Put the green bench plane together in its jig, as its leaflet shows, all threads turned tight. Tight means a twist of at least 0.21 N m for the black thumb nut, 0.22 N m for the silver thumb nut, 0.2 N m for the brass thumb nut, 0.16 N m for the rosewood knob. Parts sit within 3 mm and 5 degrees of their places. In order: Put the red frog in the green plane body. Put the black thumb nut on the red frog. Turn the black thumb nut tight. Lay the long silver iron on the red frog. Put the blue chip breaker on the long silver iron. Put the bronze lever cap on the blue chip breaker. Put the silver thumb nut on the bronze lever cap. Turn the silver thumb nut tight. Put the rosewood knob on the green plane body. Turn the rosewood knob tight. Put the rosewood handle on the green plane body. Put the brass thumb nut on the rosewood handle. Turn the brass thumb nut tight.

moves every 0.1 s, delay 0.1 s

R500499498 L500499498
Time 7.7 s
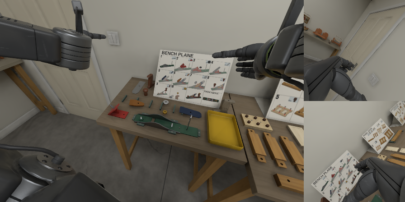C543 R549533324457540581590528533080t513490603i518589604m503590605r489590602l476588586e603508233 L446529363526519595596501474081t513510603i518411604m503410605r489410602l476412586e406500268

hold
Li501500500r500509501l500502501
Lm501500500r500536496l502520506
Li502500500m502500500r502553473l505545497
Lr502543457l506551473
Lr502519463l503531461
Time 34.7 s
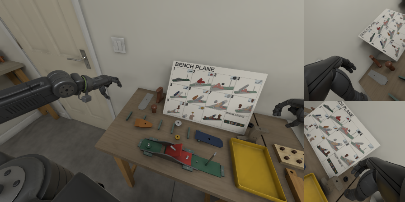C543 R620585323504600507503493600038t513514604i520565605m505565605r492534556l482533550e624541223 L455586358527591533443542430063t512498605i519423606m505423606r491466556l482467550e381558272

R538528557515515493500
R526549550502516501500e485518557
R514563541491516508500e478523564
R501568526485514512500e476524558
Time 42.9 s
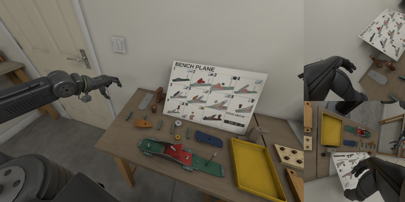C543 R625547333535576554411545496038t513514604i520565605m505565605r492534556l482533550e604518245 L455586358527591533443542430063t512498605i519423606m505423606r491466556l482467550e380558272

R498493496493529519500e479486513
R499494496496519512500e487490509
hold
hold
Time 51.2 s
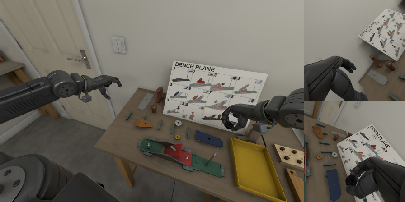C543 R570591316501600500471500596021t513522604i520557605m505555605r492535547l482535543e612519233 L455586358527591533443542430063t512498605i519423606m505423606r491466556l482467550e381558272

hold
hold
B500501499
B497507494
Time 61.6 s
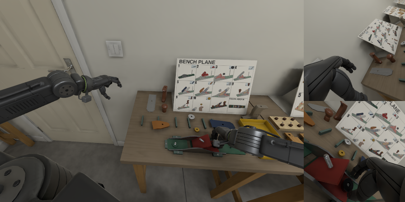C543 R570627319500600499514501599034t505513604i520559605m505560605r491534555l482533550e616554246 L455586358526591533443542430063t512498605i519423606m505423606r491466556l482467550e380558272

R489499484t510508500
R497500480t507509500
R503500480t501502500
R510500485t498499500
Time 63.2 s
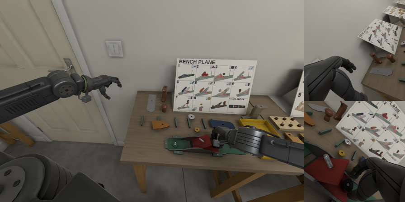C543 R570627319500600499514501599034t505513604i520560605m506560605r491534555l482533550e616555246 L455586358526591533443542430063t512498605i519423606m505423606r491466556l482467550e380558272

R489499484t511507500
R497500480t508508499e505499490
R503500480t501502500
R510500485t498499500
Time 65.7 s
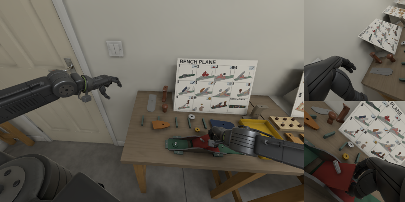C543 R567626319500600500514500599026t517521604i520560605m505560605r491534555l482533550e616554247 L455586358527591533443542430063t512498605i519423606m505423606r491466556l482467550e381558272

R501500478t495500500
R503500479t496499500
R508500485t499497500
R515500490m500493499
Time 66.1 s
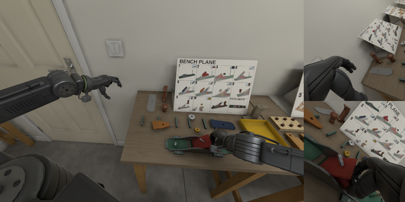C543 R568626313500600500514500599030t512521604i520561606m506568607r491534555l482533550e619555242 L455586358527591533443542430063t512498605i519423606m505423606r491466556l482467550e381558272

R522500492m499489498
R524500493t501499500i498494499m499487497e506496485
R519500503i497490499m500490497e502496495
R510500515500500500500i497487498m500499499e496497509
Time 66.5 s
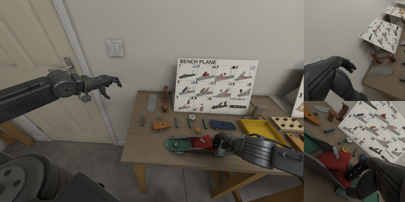C543 R574627311500600500514500599031t512519604i521568606m505558604r491534555l482533550e621554237 L455586358527591533443542430063t512498605i519423606m505423606r491466556l482467550e381558271

R502500522i499491498m500503501e492498518
R495499522i500499500
R490500514i501503501m500502501
R484500505
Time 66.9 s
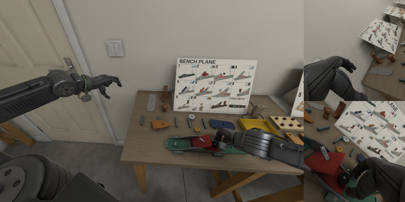C543 R575627318500600500514500599027t513519604i519557605m505559605r491534555l482533550e618554243 L455586358527591533443542430063t512498605i519423606m505423606r491466556l482467550e381558272

R480499500m500501500
R479499497i500501500
R482499491t509504501
R489499484t511507500
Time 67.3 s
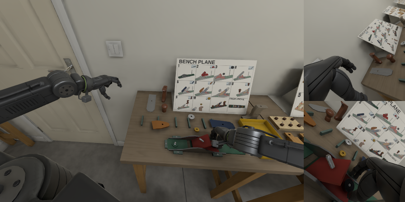C543 R569627318500600500514500599035t507512604i520560605m505560605r491534555l482533550e616555247 L455586358526591533443542430063t512498605i519423606m505423606r491466556l482467550e380558272

R496500480t508508500
R503500480t501502500
R510500485t498500500e506498487
R516500489t497499500m500494499e507496485
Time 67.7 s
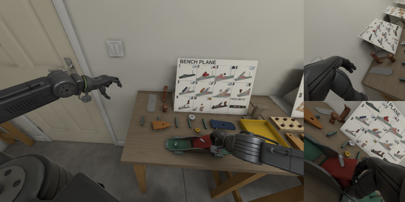C543 R568626312500600500514500599033t515520605i520562605m506568606r491534555l482533550e619555242 L455586358527591533443542430063t512498605i519423606m505423606r491466556l482467550e381558272

R521501491t498499500m499490499e507496484
R523501493i498494499m499488498
R519500503i498489499m500490498
R511500515i498486499m500498500
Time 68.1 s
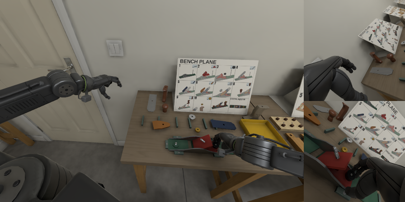C543 R575627311500600500514500599029t513519605i520564605m505557605r491534555l482533550e621554237 L455586358527591533443542430063t512498605i519423606m505423606r491466556l482467550e381558272

R502499522i499490499m500503501
R496499522i500499500
R490500514i500503500
R484500505i501504501
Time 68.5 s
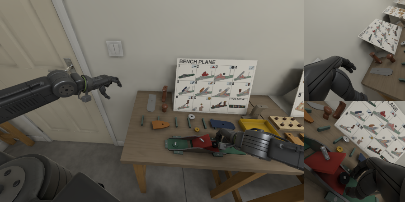C543 R575627318500600500514500599026t513519605i519557605m505559605r491534555l482533550e618554243 L455586358527591533443542430063t512498605i519423606m505423606r491466556l482467550e381558272

R480499500
R478499497t505502500e493499513
R482499491t509504501
R489499484t511507500
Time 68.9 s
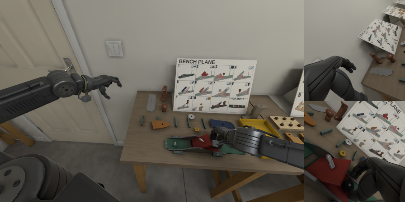C543 R569627318500600500514500599034t506513604i520560606m505560606r491534555l482533550e616554247 L455586358526591533443542430063t512498605i519423606m505423606r491466556l482467550e380558272

R497500480t508508500
R503501480t501502500
R510500485t498499500
R516501489t497498500
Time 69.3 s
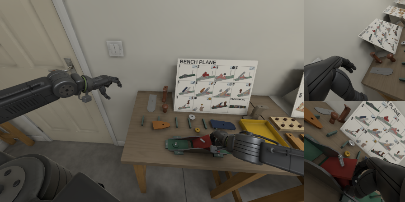C543 R568627313500600500514500599030t515520605i520560606m506567607r491534555l482533550e619555242 L455586358527591533443542430063t512498605i519423606m505423606r491466556l482467550e381558272

R521501491m499490498
R523501493i498494499m499489497
R519500503i497490498m500491497
R511500515i497487498m500498500
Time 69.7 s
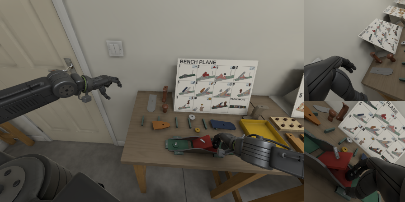C543 R574627311500600500514500599032t513519605i521568606m505558604r491534555l482533550e621554237 L455586358527591533443542430063t512498605i519423606m505423606r491466556l482467550e381558271

R502499522i498490498m500502501e492496518
R496500521i500499500m500503501
R490500513i501503501
R485499505
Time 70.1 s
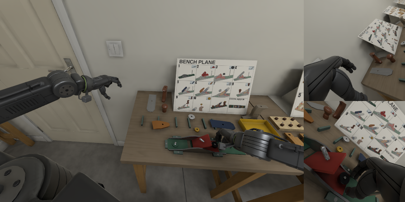C543 R575627318500600499514500599027t513519605i519557604m505559605r491534555l482533550e618554243 L455586358527591533443542430063t512498605i519423606m505423606r491466556l482467550e381558272

R480499500
R479499498t505502500
R482499491t508504500
R489499484t510507500
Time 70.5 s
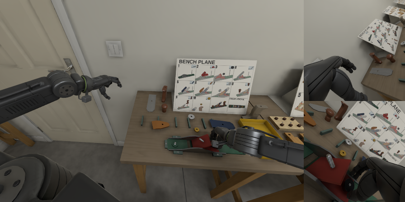C543 R569627318500600500514500599034t507512605i520560605m505560605r491534555l482533550e616555247 L455586358526591533443542430063t512498605i519423606m505423606r491466556l482467550e380558272

R496500480t508508499
R502500480t501502500
R509500485t498500500e506496488
R516500489t497497500 Le500501501
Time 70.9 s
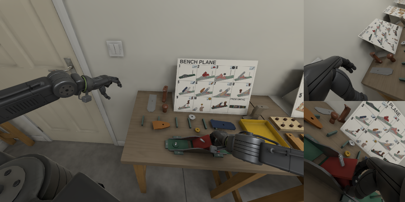C543 R568627313500600500514500599030t515521604i520560605m506567606r491534555l482533550e619555242 L455586358527591533443542430063t512498605i519423606m505423606r491466556l482467550e381558272

R522501491m500490498
R524501493t499499500i498494499m500488498
R519500503i497490499m500490498
R511500515i498487499m500498500
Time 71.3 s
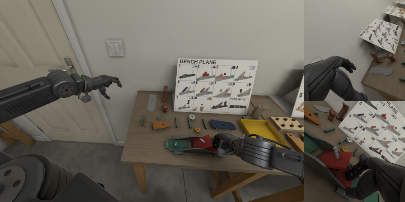C543 R574627311500600500514500599032t513518604i521568606m506558605r491534555l482533550e621554237 L455586358527591533443542430063t512498605i519423606m505423606r491466556l482467550e381558271

R502499522i499491499m500502501
R496499521i500499500m500504501
R490500513i501503500e491498518
R485500505
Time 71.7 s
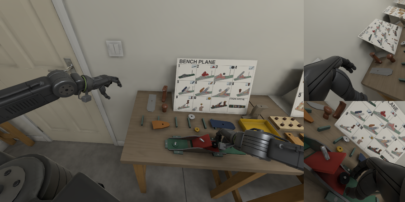C543 R575627318500600500514500599027t513518604i519557605m506559605r491534555l482533550e618554243 L455586358527591533443542430063t512498605i519423606m505423606r491466556l482467550e381558272

R480499500
R479499499t505502500
R483499500t509504501
Rt511507501
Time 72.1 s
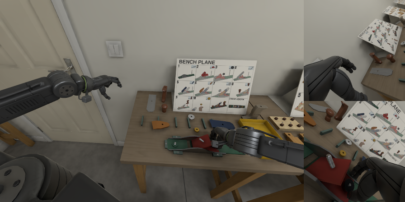C543 R569627319500600500514500599035t506512604i520560605m506560605r491534555l482533550e616554247 L455586358526591533443542430063t512498605i519423606m505423606r491466556l482467550e380558272

Rt509510500
R499500500t505509499
Rt501507499
Rt499504499
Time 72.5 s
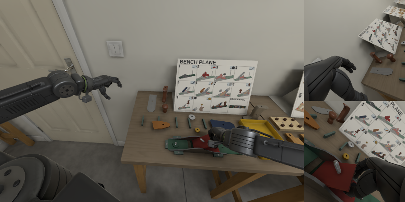C543 R568627319500600500514500599027t518520605i520560605m506560605r491534555l482533550e616554247 L455587358527591533443542430063t512498605i519423606m505423606r491466556l482467550e381558272

R501499494t497503499
R501499486t496502499
R501500480t496501499
R502500478t495499500
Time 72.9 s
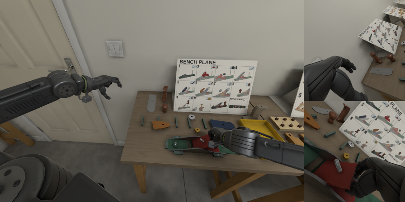C543 R568627317500600500514500599026t516523604i521564606m506560605r491534555l482533550e617555245 L455587358527591533443542430063t512498605i519423606m505423606r491466556l482467550e381558272

R506500480t497497501i498493500
R512500486t499496501i497486499
R518500488i497481499m499495499
R522500491m499490498e506496485
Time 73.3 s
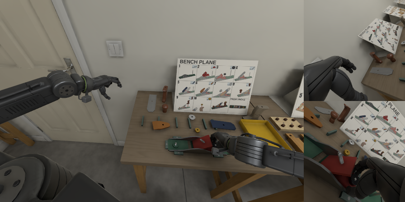C543 R571627312500600501514499599035t512519605i521568606m506567607r491534555l482533550e620555240 L455587358527591533443542430063t512498605i519423606m505423606r491466556l482467550e381558271

R521500497i498487498m499490498e504494490
R515500509i497484497m500496499
R506500519i498485497m500501500
R499500522i499496499
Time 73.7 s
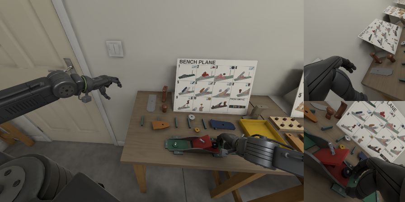C543 R575627313500600500514500599025t513519605i519556604m505558605r491534555l482533550e620554240 L455586358527591533443542430063t512498605i519423606m505423606r491466556l482467550e380558272

R493500518i501504501
R486499509i501507502
R481499502
R479499499
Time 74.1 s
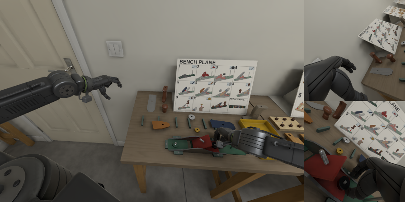C543 R572627319500600500514500599030t507516604i520559605m505560605r491534555l482533550e617554244 L455587358527591533443542430063t512498605i519423606m505423606r491466556l482467550e380558272

R480500494t507503500i500501500
R486499487t511506500
R493500482t510508500e504498493
R499500479e506500488
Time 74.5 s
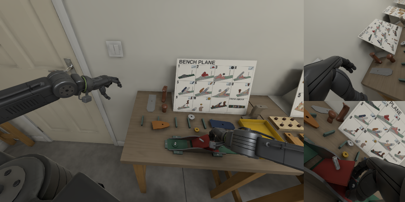C543 R568627317500600500514500599029t513517605i520560605m505560605r491534555l482533550e617555245 L455587358527591533443542430063t512498605i519423606m505423606r491466556l482467550e381558272

R505500482t499501500e506497488
R512501487t497498500
R519501490t496495501m500493499
R524501490t498498500m499489498
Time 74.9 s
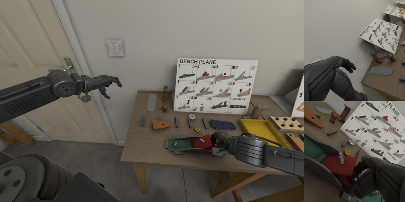C543 R570627312500600501514499599034t514520604i521565606m506568606r491534555l482533550e619554240 L455586358527591533443542430063t512498605i519423606m505423606r491466556l482467550e381558271

R522501497i498492499m499489498
R515500510i498487499m500495499
R506500520i498487498m500501500
R499499523i500497500m500503501
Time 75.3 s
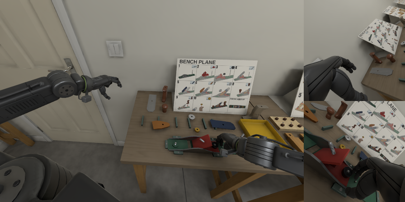C543 R575627313500600500514500599026t512519604i520559605m505557605r491534555l482533550e619554240 L455586358527591533443542430063t512498605i519423606m505423606r491466556l482467550e380558272

R493499517i500502500
R487499509
R482499502
R479500499t503501500i500501500e492499515
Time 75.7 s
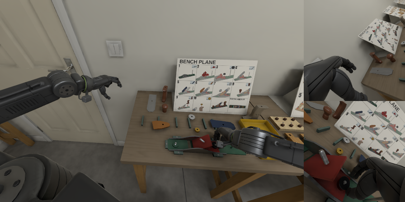C543 R573627319500600500514500599030t506517604i519559605m505560605r491534555l482533550e617554244 L455586358527591533443542430063t512498605i519423606m505423606r491466556l482467550e380558272

R480500494t508502501e495501509
R485500486t512504501e500501500
R492500481t513508501e504503492
R498500479t506506500e506500489
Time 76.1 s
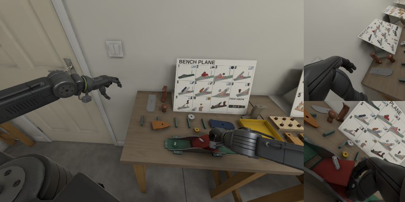C543 R568627317500600500514500599030t513517605i519560605m505560605r491534555l482533550e617554246 L455586358527591533443542430063t512498605i519423606m505423606r491466556l482467550e381558272

R506500482t499501500
R512500487t497497500m500497499
R519502490t496495500m500493498
R524501491m500489498
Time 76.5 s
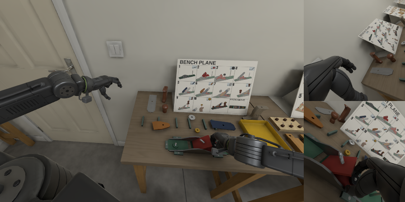C543 R569628312500600500513500599034t514520605i521564605m506568607r491534555l482533550e619555241 L455587358527591533443542430063t512498605i519423606m505423606r491466556l482467550e381558271

R524501497i498493500m499488497
R516500509i497488500m500492498
R506500519i499488499m500501500
R498499523i500496499
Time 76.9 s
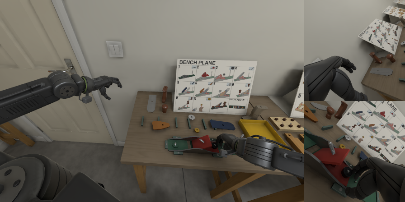C543 R575628315500600500514500599026t512518604i519558606m505556604r491534555l482533550e619554240 L455587358526591533443542430063t512498605i519423606m505423606r491466556l482467550e380558272

R493499518i500501500m500504501
R487499509i500503500
R482500502i500503500e492500515
R479499499t504502500
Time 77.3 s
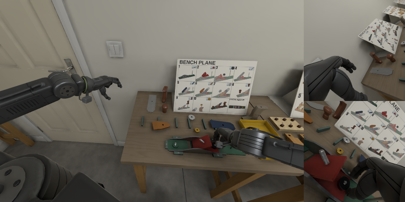C543 R573628319500600499514500599030t508517604i520559605m505560605r491534555l482533550e617555244 L455587358527591533443542430063t512498605i519423606m505423606r491466556l482467550e381558272

R480499494t508503500
R485499487t512506500
R493500481t511509500
R499500479
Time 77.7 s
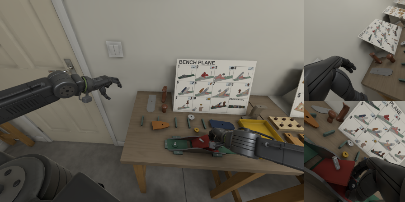C543 R568628317500600500514500599032t514517604i520565606m505560605r491534555l482533550e617555246 L455587358527591533443542430063t512498605i519423606m505423606r491466556l482467550e381558272

R505500480t499501500i500492499
R512500485t497498500i500486499
R519500488t497499500i499497500m499497499
R523500488t498505499i497494500m499493498r500500499
